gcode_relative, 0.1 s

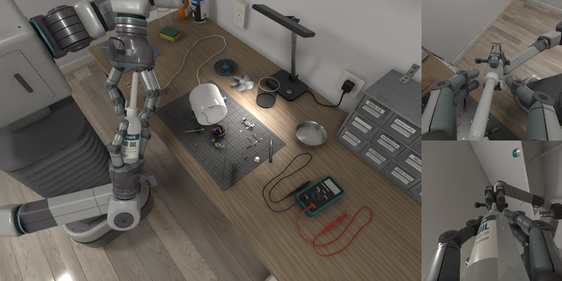R 515 233 377, -28 49 83, -41 72 -56, 26, tips 0 -19 145, 12 25 145, -12 23 147. L 503 252 397, 41 -46 -79, -82 -56 -10, 45, tips 0 32 146, 12 -29 146, -12 -30 147. Camera 896 171 801, -46 33 -82, 62 79 -3

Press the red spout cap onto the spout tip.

T1 G91 G1 X4.6 Y-9.1 Z6.3 A2.7 B1.6 C0.0 S11.0
T2 G91 G1 X2.8 Y-4.4 Z18.9 A-2.6 B-1.1 C-0.3 S36.8
